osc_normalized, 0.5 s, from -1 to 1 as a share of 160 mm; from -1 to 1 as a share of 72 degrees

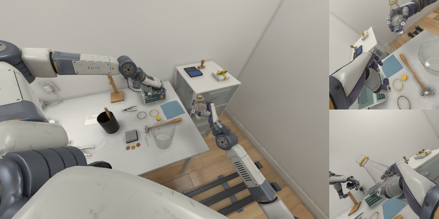R 546 43 216, 17 98 -10, 90 -12 42, 29, tips 16 13 126, 20 62 123, 4 52 125, -12 55 121, -28 67 109. L 522 255 214, 3 1 -100, -67 74 -2, 27, tips 16 -18 107, 16 -77 108, 6 -44 74, -10 -40 66, -21 -39 60. Base. Camera 123 30 633, 60 25 -76, 39 -92 0

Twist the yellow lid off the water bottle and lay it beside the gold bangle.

[-0.081, 0.167, -0.033, -0.203, -0.259, 0.040, 0.70, 0.000, 0.000, 0.000, 0.000, 0.000, 0.000, 0.000, 0.000, 0.000, 0.000, 0.000, 0.000, 0.000, 0.000, 0.000, -0.316, 0.188, 0.555, 0.053, -0.166, -0.003, 0.43, 0.000, 0.000, 0.000, 0.000, 0.000, 0.000, 0.000, 0.000, 0.000, 0.000, 0.000, 0.000, 0.000, 0.000, 0.000, 0.000, 0.000, 0.000]
